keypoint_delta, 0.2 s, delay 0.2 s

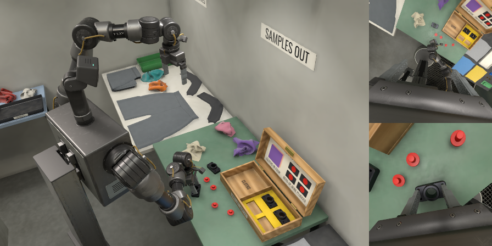R -67 1343 1172, 25 97 -4, -18 0 -98, 54. L -106 696 1217, 0 100 0, 65 0 -76, 110. Base. Camera 1376, -6 61 79, 100 9 0

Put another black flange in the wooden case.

R500502500495499472506499529 L500500500
